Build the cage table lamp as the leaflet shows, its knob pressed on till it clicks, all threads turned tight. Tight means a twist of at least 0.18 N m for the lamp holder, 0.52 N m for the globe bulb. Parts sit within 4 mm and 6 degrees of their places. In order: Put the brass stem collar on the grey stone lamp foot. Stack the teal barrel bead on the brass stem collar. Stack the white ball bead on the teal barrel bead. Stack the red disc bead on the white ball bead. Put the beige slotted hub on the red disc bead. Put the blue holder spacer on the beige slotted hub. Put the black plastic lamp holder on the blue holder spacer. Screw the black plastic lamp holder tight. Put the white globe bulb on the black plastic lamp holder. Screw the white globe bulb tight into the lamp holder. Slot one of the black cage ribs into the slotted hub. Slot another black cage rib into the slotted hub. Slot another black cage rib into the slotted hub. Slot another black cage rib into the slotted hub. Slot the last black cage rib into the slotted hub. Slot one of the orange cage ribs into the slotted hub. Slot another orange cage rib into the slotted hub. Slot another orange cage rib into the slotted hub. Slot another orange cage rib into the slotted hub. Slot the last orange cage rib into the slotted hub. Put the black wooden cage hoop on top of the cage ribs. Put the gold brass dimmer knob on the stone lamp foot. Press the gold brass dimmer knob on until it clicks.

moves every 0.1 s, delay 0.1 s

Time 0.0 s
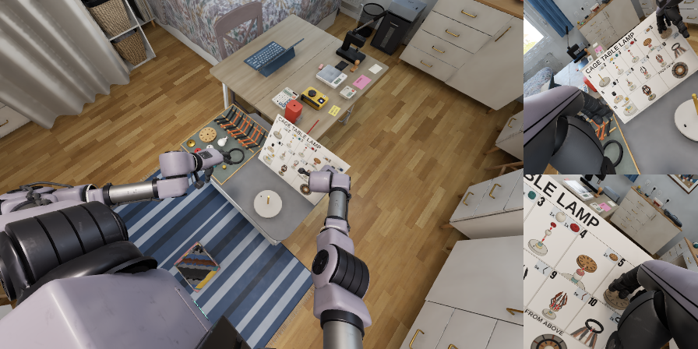C567 R563707328500600500569500572096t515488623i526605624m505606625r484606622l460602603e538616239 L455677325500600500431500428096t515512623i526395624m505394625r484394622l460398603e366611271 E544567

hold
R500503497499501501500e498505497
R499508492498503503500e498508495
R498513485497505505500e500507494
R498516481496506506500e502507493
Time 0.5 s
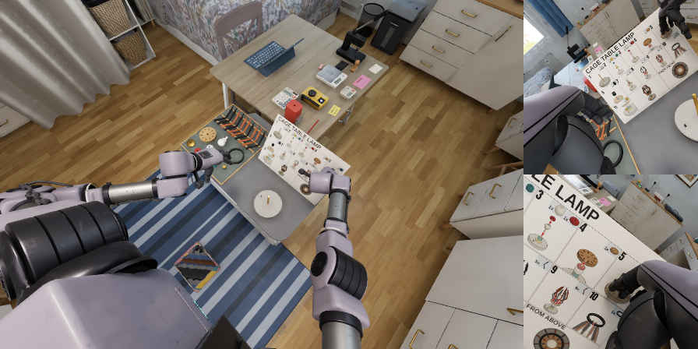C567 R563709326497600498571504570096t515488623i526605624m505606625r484606622l460602603e538618238 L455677325500600500431500428096t515512623i526395624m505394625r484394622l460398603e366611272 E544567

R498519477495507508500
R496521475494508509500
R494522473494508509500
R493521472494508509500
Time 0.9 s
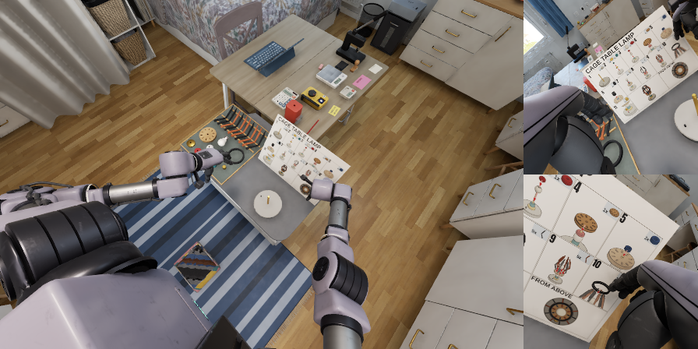C567 R561718315485598491577517561096t515488623i526605624m505606625r484606622l460602603e539621235 L455677325500600500431500428096t515512623i526395624m505394625r484394622l460398603e366611271 E544567

R492520472494508509500
R492518474494507509500
R494514479496505508500
R495511482496505506500
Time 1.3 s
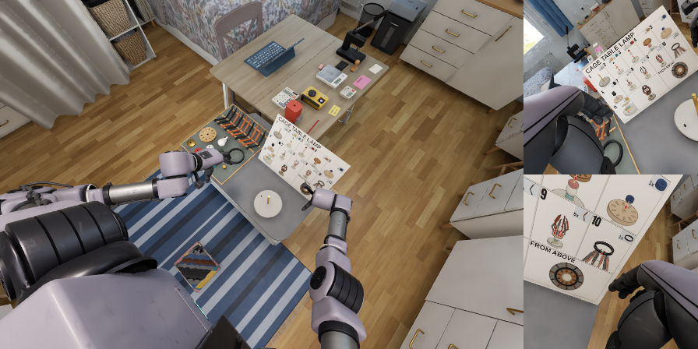C567 R557726304471595486580532550096t515488623i526605624m505606625r484606622l460602603e539626230 L455677325500600500431500428096t515512623i526395624m505394625r484394622l460398603e366611271 E544567

R495508487497503504500
R498502496499501502500
hold
hold
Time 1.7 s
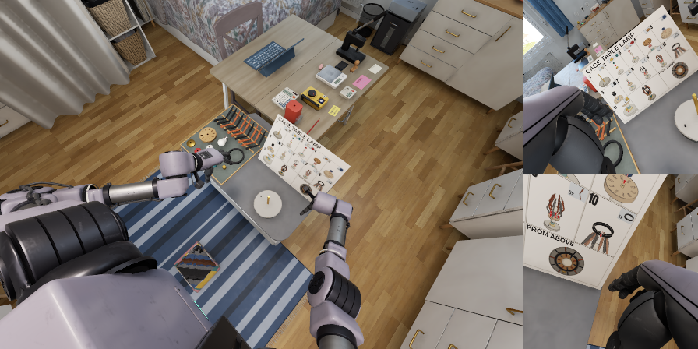C567 R555728299465592484580538546096t515488623i526605624m505606625r484606622l460602603e538630227 L455677325500600500431500428096t515512623i526395624m505394625r484394622l460398603e366611271 E544567

hold
R503501500500501499500
R511504497502502496500
R526507493504505492500
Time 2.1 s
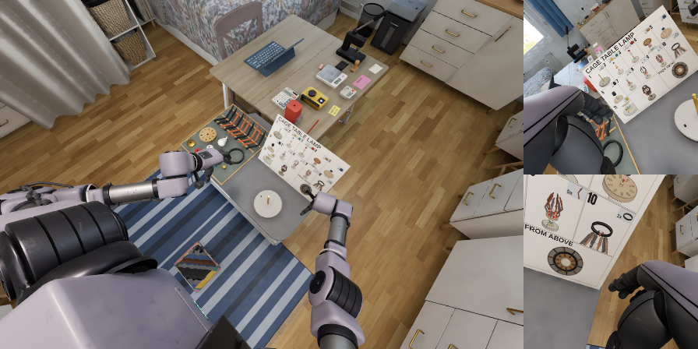C567 R556728299466593485581537546096t515488623i526605624m505606625r484606622l460602603e539629227 L455677325500600500431500428096t515512623i526395624m505394625r484394622l460398603e366611271 E544567

R541512486507508487500
R558512482511509482500
R568510475514509478500
R576505467517508475500
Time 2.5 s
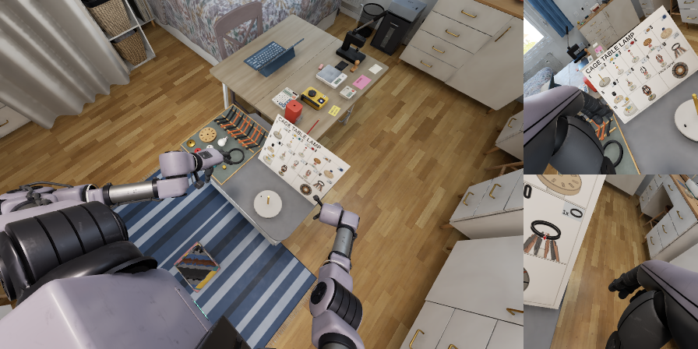C567 R577733294486599500591513539096t515488623i526605624m505606625r484606622l460602603e540634221 L455677325500600500431500428096t515512623i526395624m505394625r484394622l460398603e366611271 E544567

R575498462520504474500
R569490457521499474500
R559483453521492476500
R544478451519484480500
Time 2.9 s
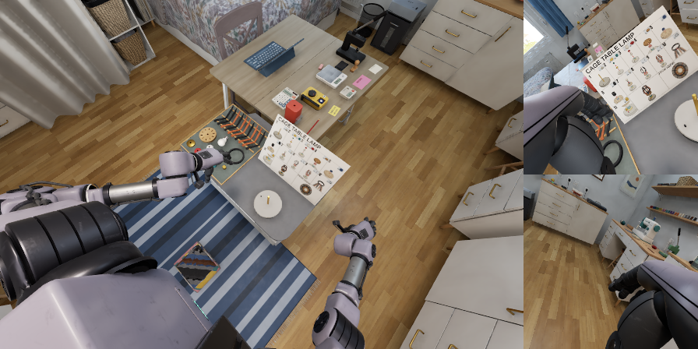C567 R610731278522593528589469534096t515488623i526606624m505606625r484606622l460602603e542643203 L455677325500600500431500428096t515512623i526395624m505394625r484394622l460398603e366611271 E544567

R526477450514478485500e498514441
R512478449507475490500e497509441
R502481449500474495500e498505443
R498483448494475498500
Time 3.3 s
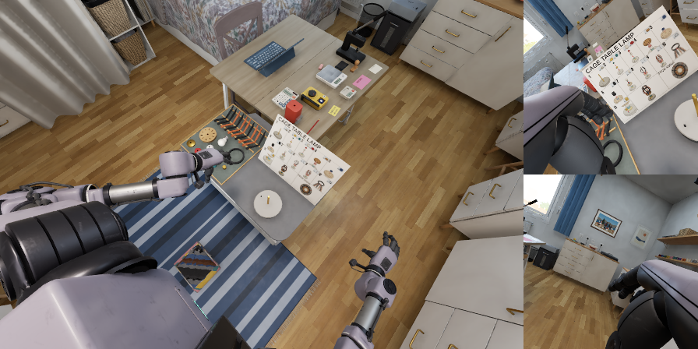C567 R620722258525582551566447553096t515488623i526606624m505606625r484606622l460602603e542649179 L455677325500600500431500428096t515512623i526395624m505394625r484394622l460398603e366611271 E544567

R495486449490478500500
R495488452487483502500
R496489455485487502500
R497490460484490501500
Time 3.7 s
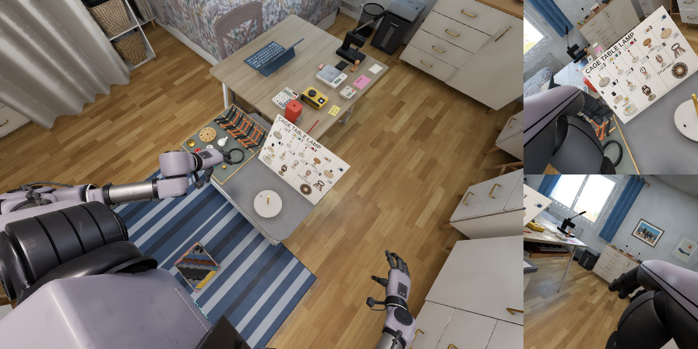C567 R618716236510590542547458578096t515488623i526606624m505606625r484606622l460602603e543648157 L455677325500600500431500428096t515512623i526395624m505394625r484394622l460398603e366611272 E544567

R498491466486492501500
R499493475489495501500
R500495482492498501500
R500498491496499500500
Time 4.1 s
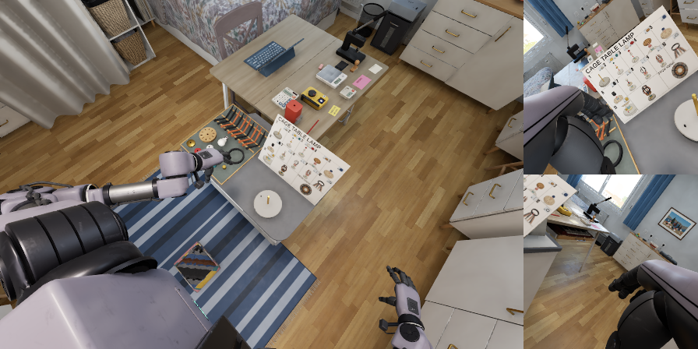C567 R617713222506597525539475589096t515488623i526606624m505606625r484606622l460602603e543645146 L455677325500600500431500428096t515512623i526395624m505394625r484394622l460398603e366611271 E544567

hold
R500500500
hold
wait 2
Lm500513500r500505501
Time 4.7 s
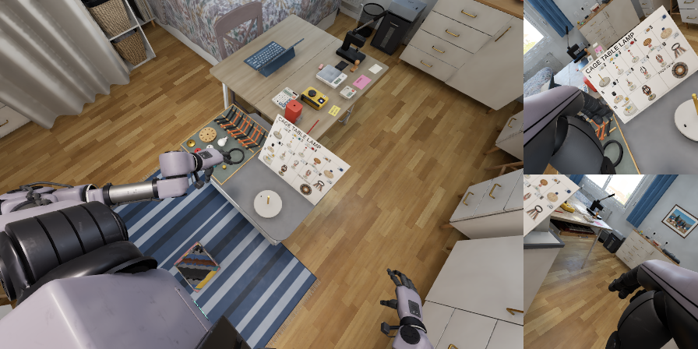C567 R617712221506597523538477589096t515488623i526606624m505606625r484606622l460602603e543644144 L455677325500600500431500428096t515512623i526395624m505394625r484394622l460398603e366611271 E544567

Lm500539491r502528499l503515506
Lm500556468r505559477l510545501
Li500501500m500546454r504558451l513562477
Lm500523460r502534447l509546453
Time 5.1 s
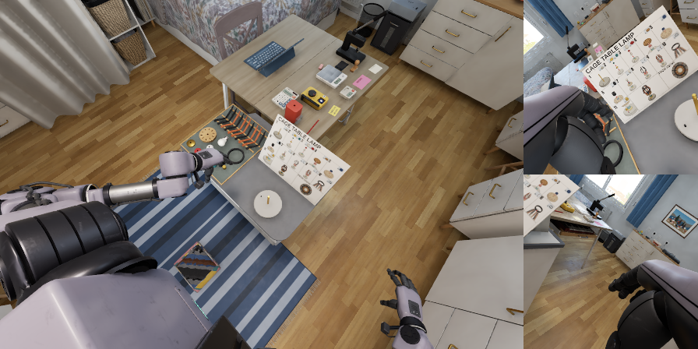C567 R617712221506597523538477589096t515488623i526606624m505606625r484606622l460602603e543644144 L455677325500600500431500428078t515512623i526395624m505444605r488441611l467430609e366611271 E544567

hold
Li500499500m500501493l500502480
Ll500501494
R497500497 Lt500497501i499507501l500499496
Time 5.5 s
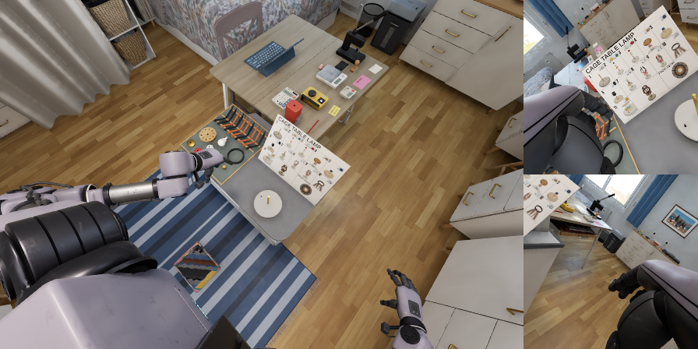C567 R617712221506597523538477589096t515488623i526606624m505606625r484606622l460602603e543644144 L455677325500600500431500428072t515512623i526395624m505456575r489460566l473463563e366611271 E544567

R490500490 Lt500494501i499511501l500499497
R483500482 Lt500491501i499512500
R478500477 Lt500490501i499510500
R477500477 L500499500t500490500i499510500
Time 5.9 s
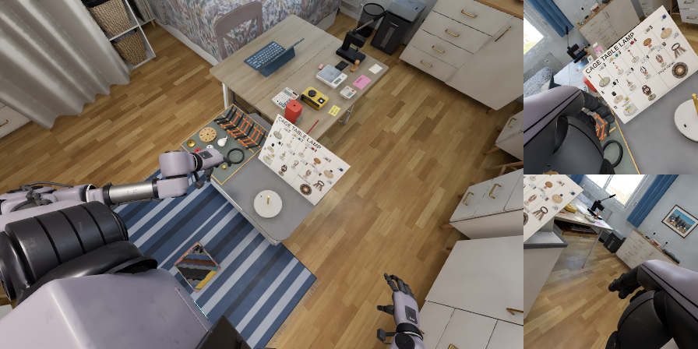C567 R612712215506597523538477589096t515488623i526606624m505606625r484606622l460602603e541643139 L455677325500600500431500428058t515505624i525407625m505456575r489460566l473462560e366611271 E544567

R481500481 Lt500489500i500506500
R488500488 Lt500493500i500501500
R495500494 Lt500491500i499510499m500500498r500500499l500500499
R499500498 Lt500501500i500501500m500500499r500501500l500500499
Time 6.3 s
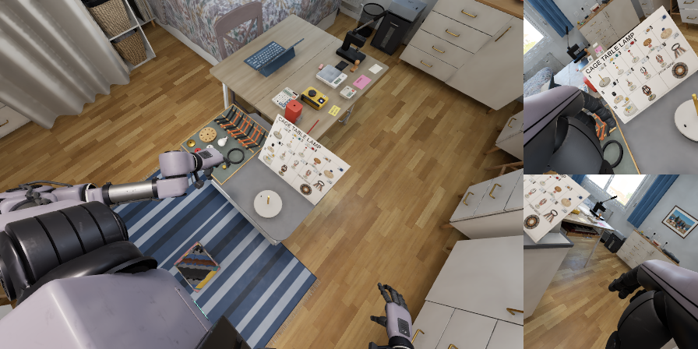C567 R605712208506597523538477589096t515488623i526606624m505606625r484606622l460602603e536639129 L455677325500600500431500428043t515493625i524414625m505456575r489460566l473463560e366611272 E544567

Lt500498500i500501500r500500501l500499500
Lr500500501l500500501
Lm500500501 B500501498
B499504491
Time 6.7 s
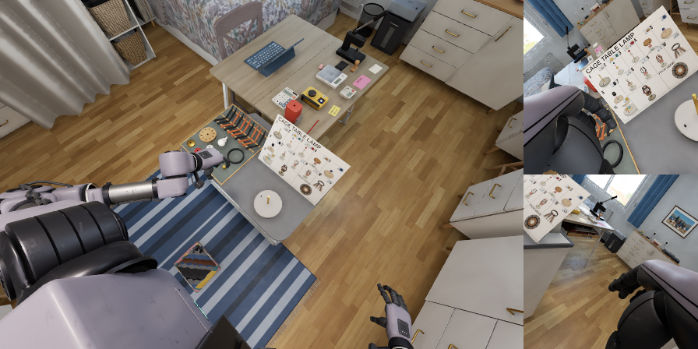C567 R605712208506597523538477589096t515488623i526606624m505606625r484606622l460602603e536639128 L455677325500600500431500428040t515491625i524417625m505456574r489460567l473462560e366611272 E544567

B497510479
B495517466
B494522455
B493527445
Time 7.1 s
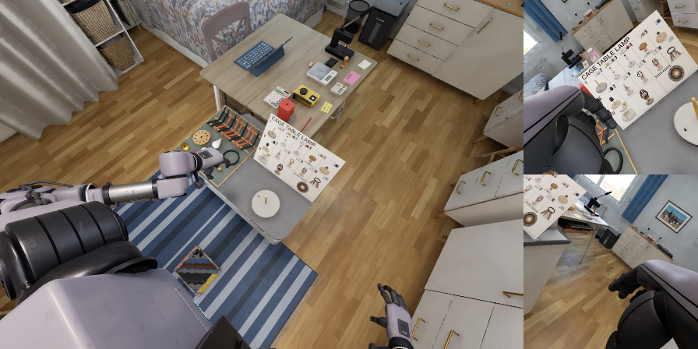C566 R606711213506597523540477588096t515488623i526606624m505606625r484606622l460602603e538638136 L458676333500600500429500429039t515491625i524417625m505456574r489460567l473462560e369610280 E544567

B492531436
B492535429
B492537425
B491538422
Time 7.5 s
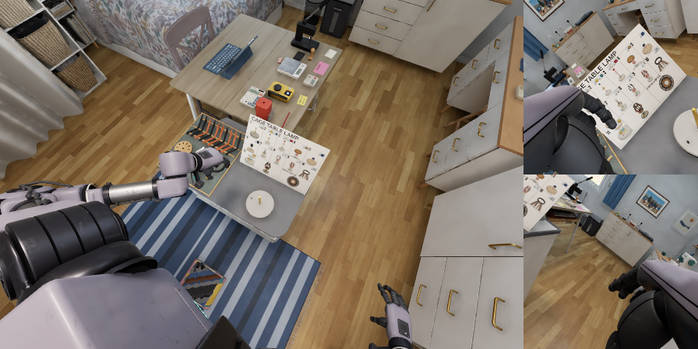C567 R608712209506597523541477588096t515488623i526606624m505606625r484606622l460602603e541639133 L461677331500600500429500430039t515491625i524417625m505456574r489460567l473462560e371611276 E544567

B491538422
B492537425
B492535428
B492532433
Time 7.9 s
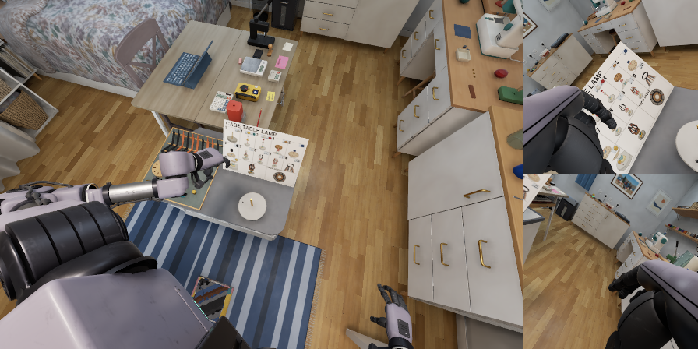C567 R606713209506597523541476588096t515488623i526606624m505606625r484606622l460602603e539640132 L460678331500600500429500430039t515491625i524417625m505456574r489460567l473462560e369612276 E544567

B493528442
B494523452
B495518462
B497513474
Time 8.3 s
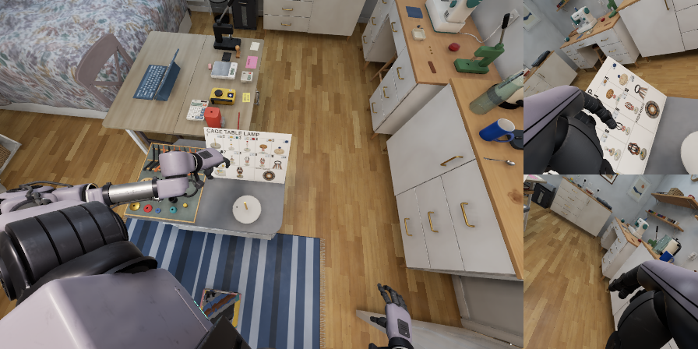C567 R607713211506597523539476589096t515488623i526606624m505606625r484606622l460602603e539640132 L458678330500600500430500429039t515491625i524417625m505456574r489460567l473462560e369612275 E544567

B498507486
B498502493
B495503488
B490507476
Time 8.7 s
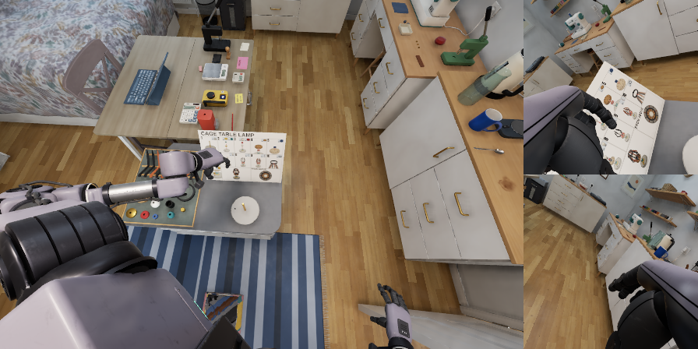C567 R608713211506597523538476589096t515488623i526606624m505606625r484606622l460602603e539640132 L458678329500600500431500428039t515491625i524417625m505456574r489460567l473462560e369612275 E544567

B484511463
B479514452
B476518442
B473520434
